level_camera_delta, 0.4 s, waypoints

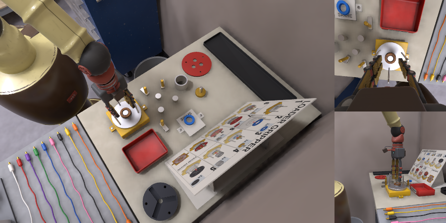R -201 680 329, 1 100 -1, -71 0 -70, 53. Base. Camera 784, -5 91 41, 100 5 0

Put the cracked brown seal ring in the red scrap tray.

R499531500500500500500 B500500500
